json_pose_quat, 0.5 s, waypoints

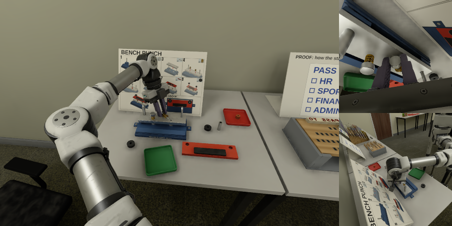R 793 83 63, -20 -25 -95, 78 -62 0, 21. Base. Head 5 40. Camera 255 7 516, 76 6 -64, 8 -100 0
{"arm": {"position": [0.793, 0.083, 0.063], "rotation": [0.072, 0.888, 0.430, -0.148], "gripper": 0.021}, "base": [0.000, 0.000, 0.000], "head": [0.080, 0.699]}

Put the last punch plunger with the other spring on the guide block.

{"arm": {"position": [0.791, 0.079, 0.068], "rotation": [0.046, 0.905, 0.412, -0.098], "gripper": 0.010}, "base": [0.000, 0.000, -0.001], "head": [0.079, 0.699]}
